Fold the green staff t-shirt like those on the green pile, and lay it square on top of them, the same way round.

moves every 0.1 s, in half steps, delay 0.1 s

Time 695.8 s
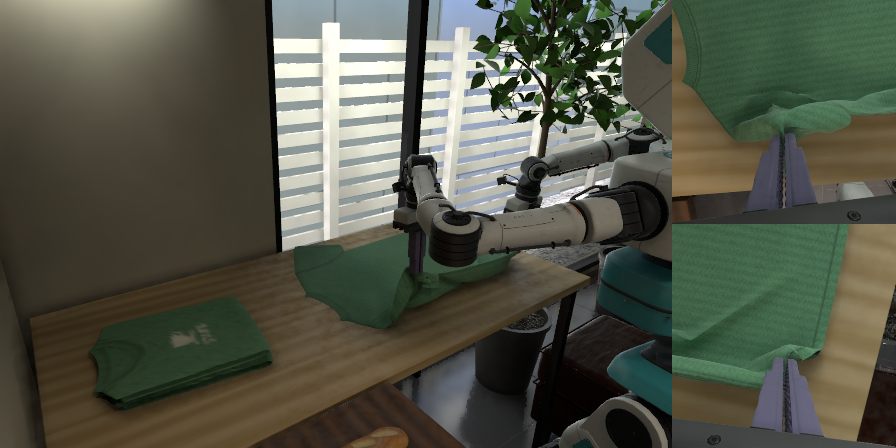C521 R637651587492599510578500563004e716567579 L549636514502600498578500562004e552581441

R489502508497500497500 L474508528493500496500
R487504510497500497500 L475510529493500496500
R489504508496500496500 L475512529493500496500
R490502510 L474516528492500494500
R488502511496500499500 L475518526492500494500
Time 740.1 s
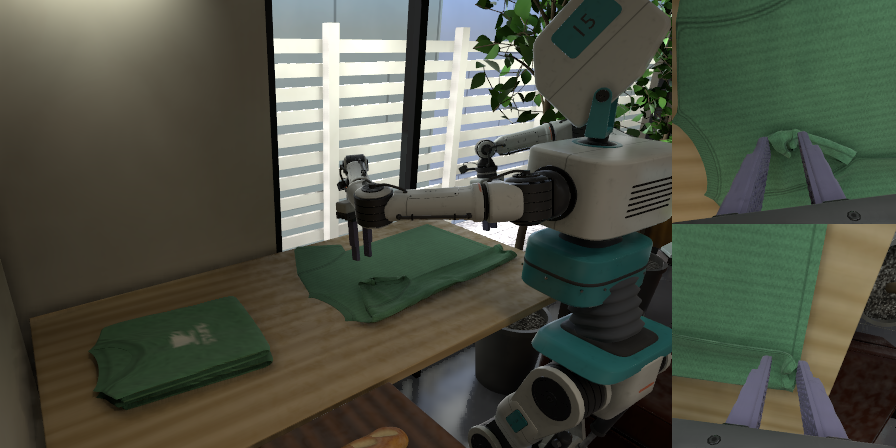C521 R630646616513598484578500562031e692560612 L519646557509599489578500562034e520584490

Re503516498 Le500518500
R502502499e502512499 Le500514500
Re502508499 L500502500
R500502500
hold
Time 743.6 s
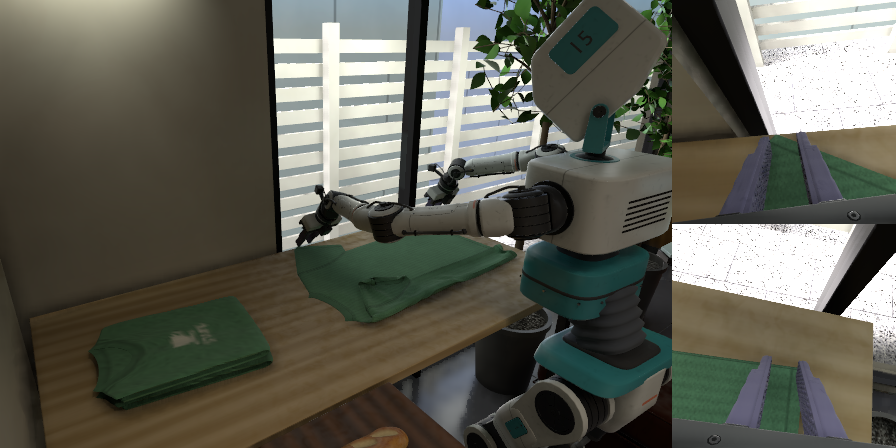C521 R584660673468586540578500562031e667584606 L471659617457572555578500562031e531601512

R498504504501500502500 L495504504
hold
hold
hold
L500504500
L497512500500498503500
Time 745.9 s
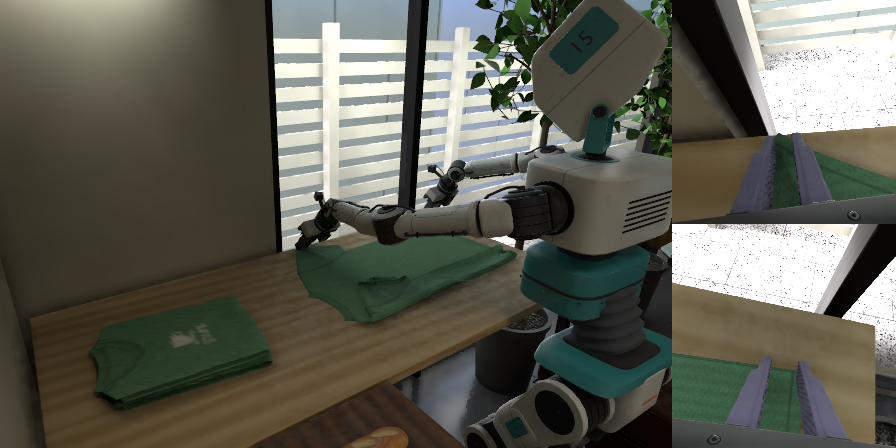C521 R583661674467585541578500563031e666585606 L469664618455570556578500562020e533604515

hold
L499512498497500500497
hold
L500510497
L500510497
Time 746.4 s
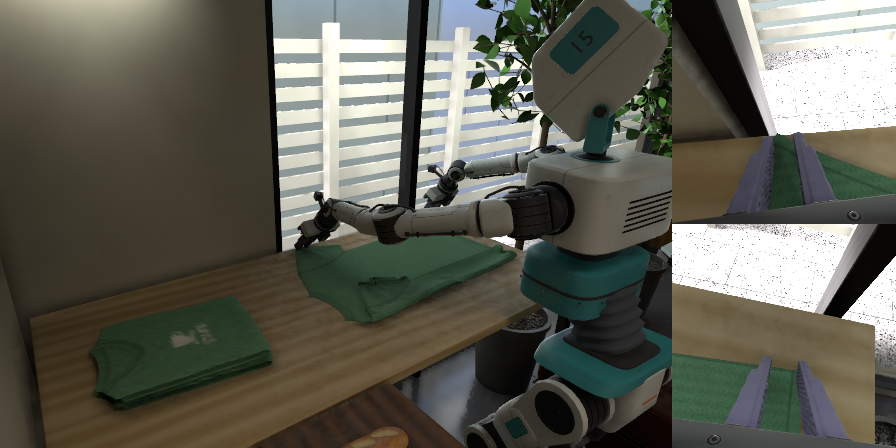C521 R583661674467585541578500563031e666585606 L469664618455570556578500562024e534604515

hold
hold
L500512497499498498492
hold
L500510497497500500503
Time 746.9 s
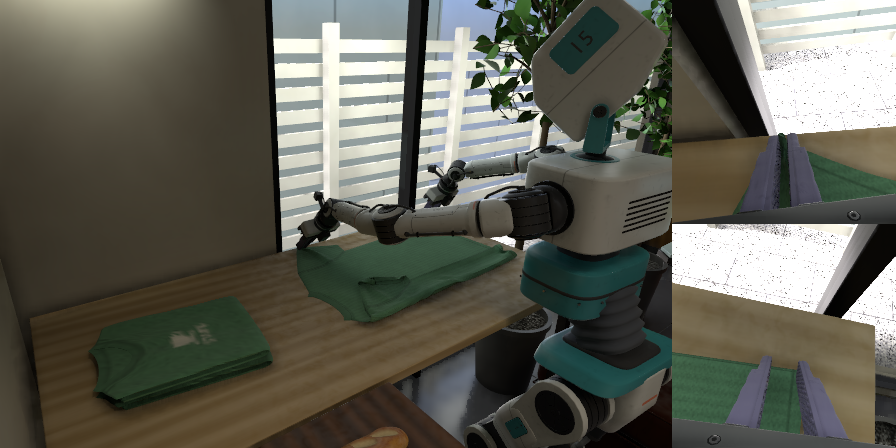C521 R583661674467585541578500563031e666585606 L469664618455570556578500563009e533604515

hold
L500510497499500498497
hold
hold
L500510497497500500504
L500510497497500500495
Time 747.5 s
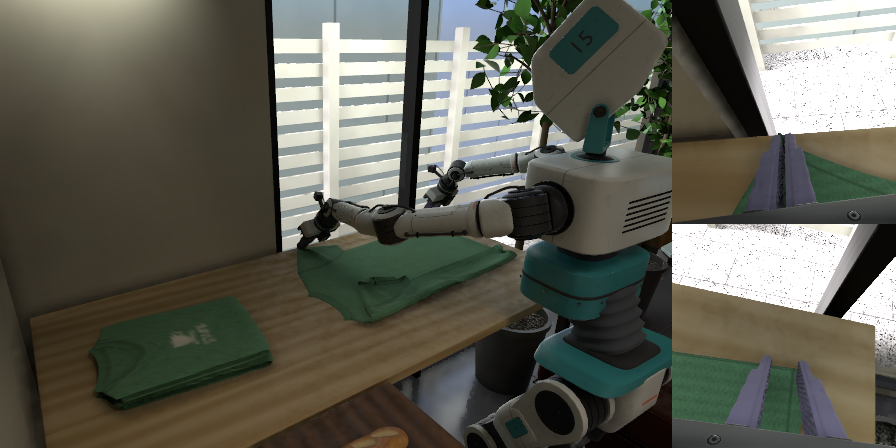C521 R583661674467585541578500563031e666585606 L469664618455570556578500563004e533604515

hold
hold
hold
hold
L500508497
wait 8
R500506500
R498514501501500502500
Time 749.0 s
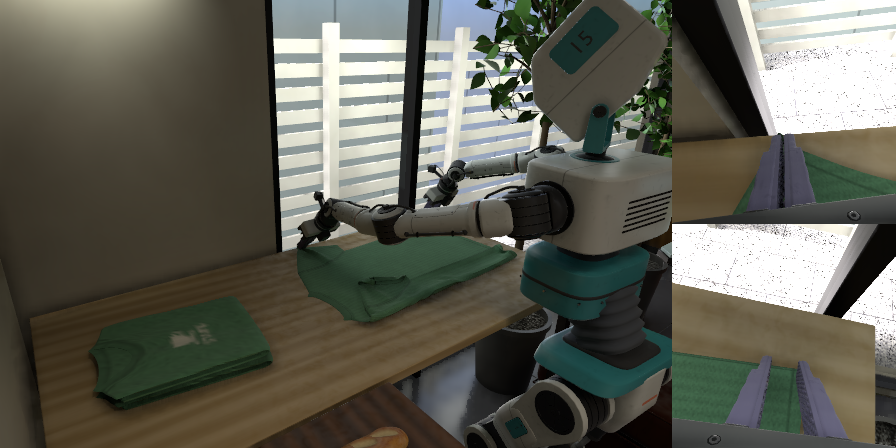C521 R583661674467585541578500563031e666585606 L469664618455570556578500563003e533604515

R498520504
R500522503
R498518501
R498512501500502500497
R499512498499500498496 L499510498
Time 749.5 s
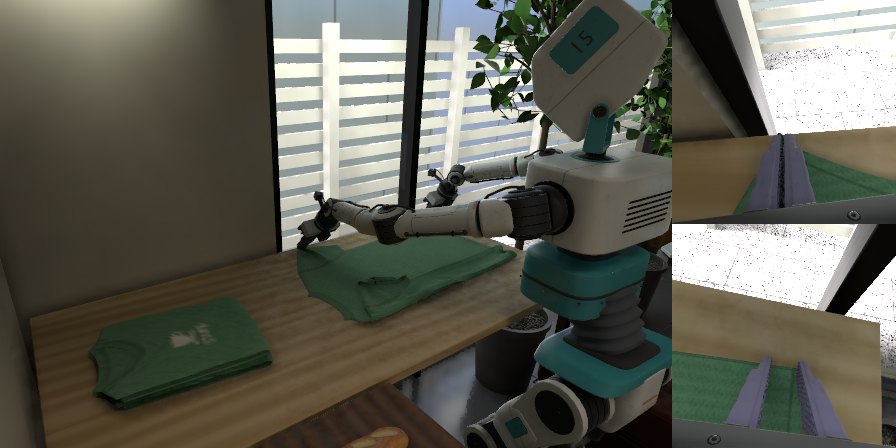C521 R583664674466584542578500562031e665588606 L469664618455570556578500563003e533604515

R499512498499500498509
hold
hold
hold
hold
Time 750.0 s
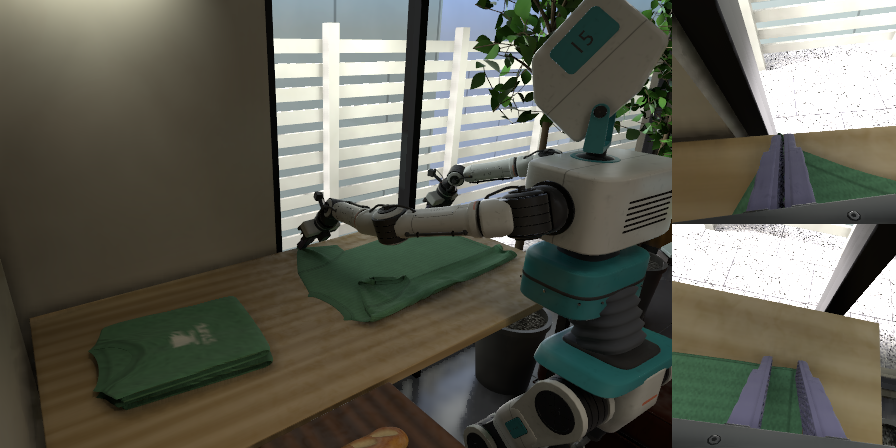C521 R583664674467584542579500562029e665588605 L469664618455570556578500563003e533604515

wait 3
R500510497499500498492
R498510497
R496510495499500498490
R494510492
R494512492
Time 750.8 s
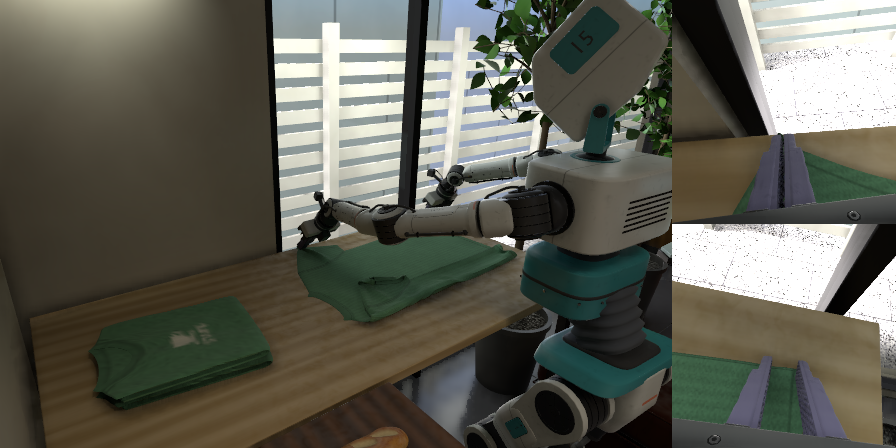C521 R582664674467584543579499562021e664588605 L469664618455570556578500563003e533604515

R495512494497498500490
R494512492497498500490
R495512494499500498497
R495512494499500498495
R496512495
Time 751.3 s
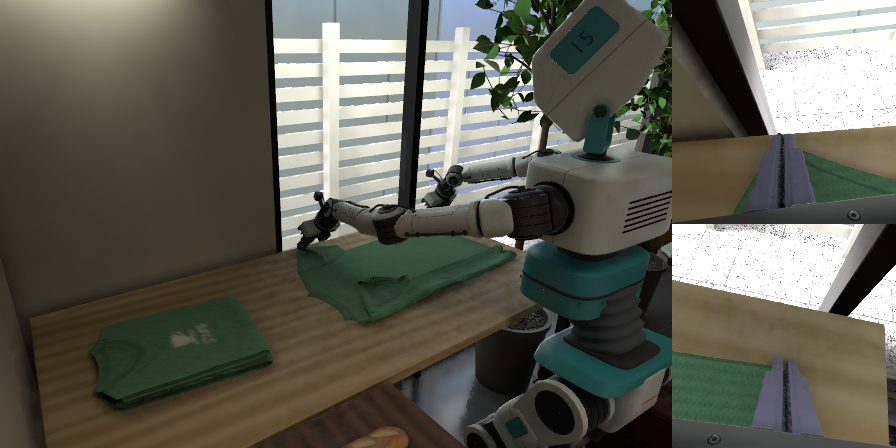C521 R581664673467584543578499562003e664588605 L469664618455570556578500563003e533604515

hold
hold
R498512497497500500490
hold
hold
hold
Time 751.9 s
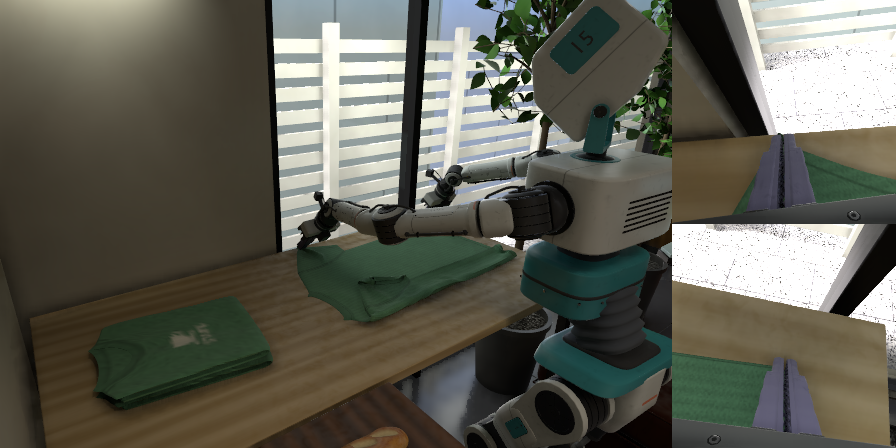C521 R581664673467584542579500562003e663588604 L469664618455570556578500563003e533604515

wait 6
R499510496 L500504497
R500508493 L501498494
R501502492500500500500 L502488493
R504498492 L505480494
R505490494 L507472492
R504484492500498503500 L507466490
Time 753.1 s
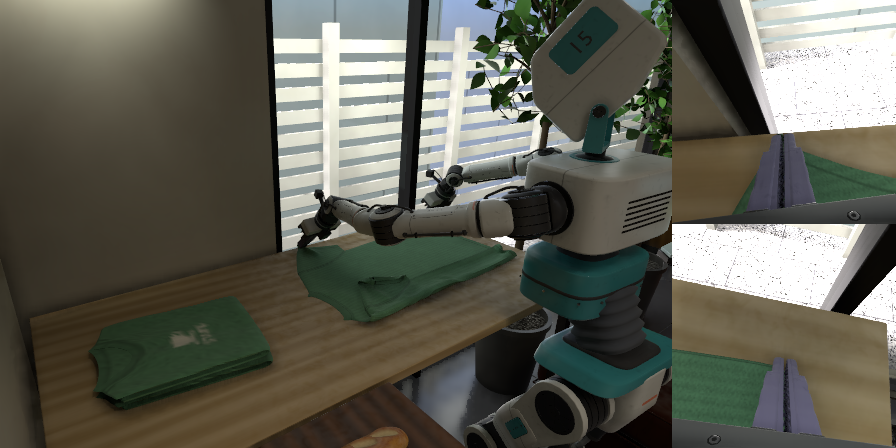C521 R581664672467584543579499562003e665586605 L470661617455571555578500563003e531603512

R506482491 L510462487
R508480491501500502500 L513460485
R509480488 L517460482
R507480487501500502500 L517462479
R507482487501500502500 L517462477
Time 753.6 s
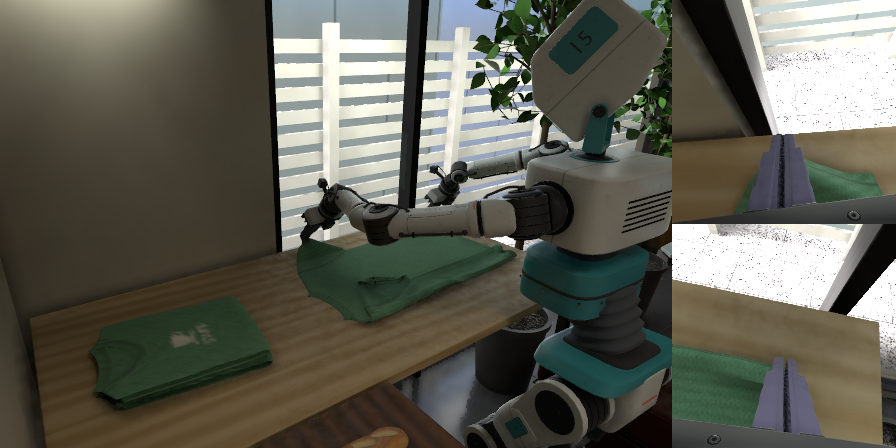C521 R583659669465583543578500562003e670581608 L473651613455570555578500563003e526599504

R509482486501500502500 L520464477501502502500
R511484484501500502500 L520466477
R512484486501500502500 L521468474
R512486486501500502500 L524466472
R512484483502500503500 L527466469500500500500e488480464
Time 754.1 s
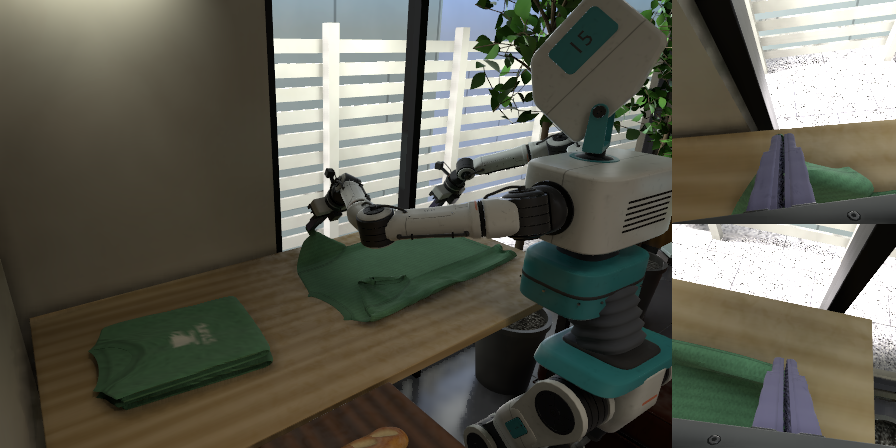C521 R585654665464582544578500562003e676575610 L478641606455570556578501562003e522597494

R513486480502500503500 L529468465
R514484482 L529468463500500500500
R515486481503500500500 L531470461
R515488481504500502500 L534470462500500500500
R515490481502500503500 L535472460503500500500
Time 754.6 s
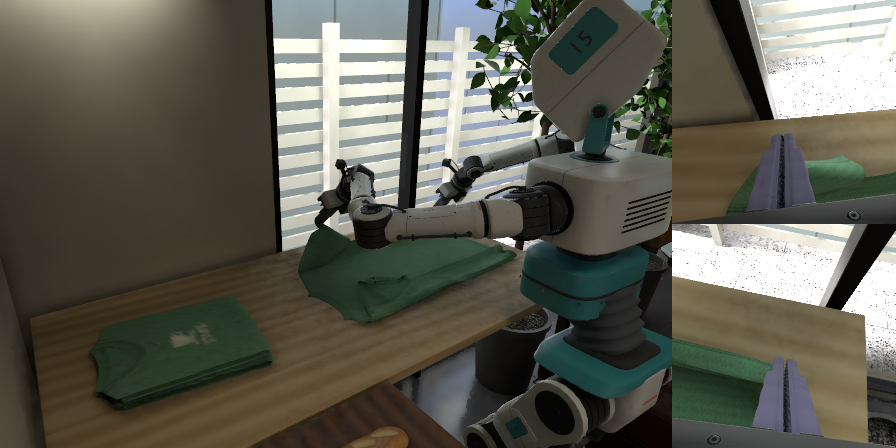C521 R589650660462580547578500563003e683570611 L487632596455569556578501562003e520593483

R514488479 L534476459
R514490479501500502500 L534482459500500500500
R514494482504500502500e517484499 L534484459
R515496483 L534490462500500500500
R514498482502500503500 L532496463
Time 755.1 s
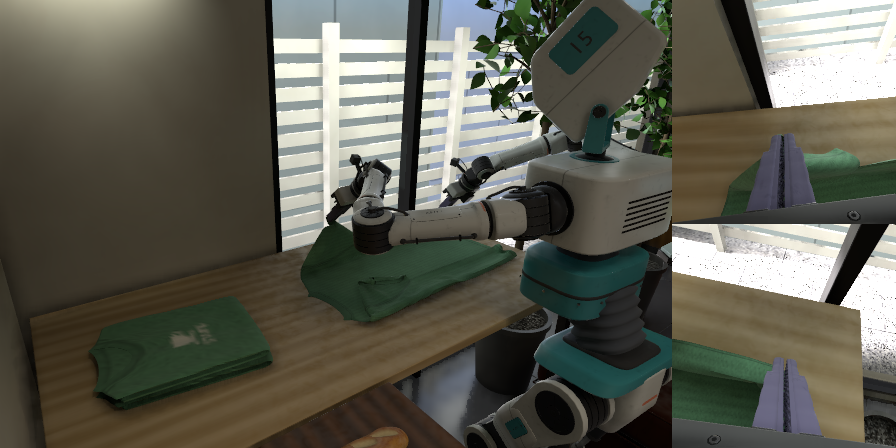C521 R593647655460578549578501563003e689566611 L496625585454568557578500562003e519590472

R514500482502500503500 L532502463501500502500
R515504483504500502500 L532508463
R514506482504500502500 L532514463501500502500
R512510483504500502500 L531520461501500502500
R512512483502500503500 L532524463503500500500
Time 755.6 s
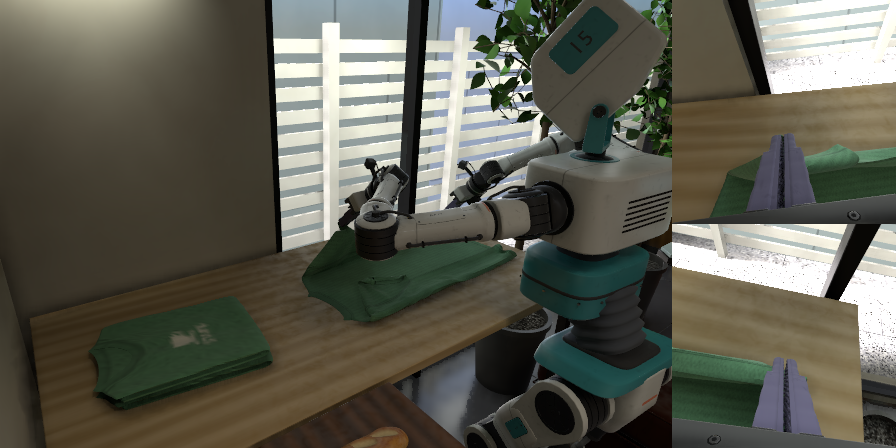C521 R597647650458575551578500563003e694566612 L505626574453566558578501563003e520589462

R512512483502500503500 L530526464503500500500
R513512485504500502500e508506501 L529528465501500502500
R512514486505500504500e508506501 L528530468501500502500
R509514486504500505500 L525532471501500502500
R510516487504500505500 L522534473501500502500
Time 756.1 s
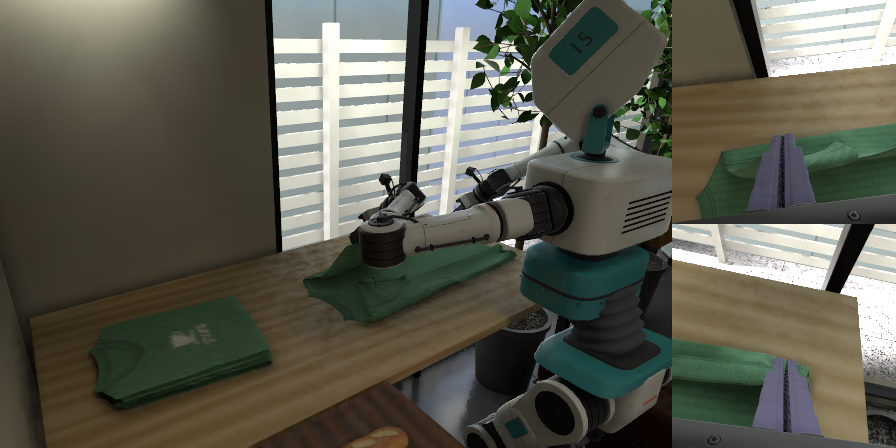C521 R601651645456572554578500563003e697568613 L514633564452564560578500563003e522589453

R508514491505502504500 L520536477
R507514490505502504500 L519538478501500502500
R506514491505500504500 L515538481
R507514492505500504500 L515538481501502502500
R505514494504500505500 L511536484
